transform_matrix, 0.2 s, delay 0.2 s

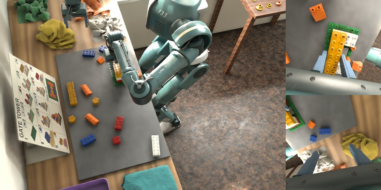R 463 -161 214, 1 0 -100, 96 -27 1, 82. L 336 41 75, 0 0 -100, -100 9 0, 35. Base. Camera 626 933 1373, -23 -45 -86, -92 38 5
right matrix: 0.273 0.962 0.007 0.463 0.962 -0.273 0.000 -0.161 0.002 0.007 -1.000 0.214; gripper: 0.082
left matrix: -0.090 -0.996 0.003 0.336 -0.996 0.090 0.003 0.041 -0.004 -0.003 -1.000 0.075; gripper: 0.035
base: 0.000 0.000 0.000

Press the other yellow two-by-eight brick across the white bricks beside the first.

left matrix: -0.090 -0.996 0.001 0.336 -0.996 0.090 0.004 0.041 -0.004 0.000 -1.000 0.081; gripper: 0.042
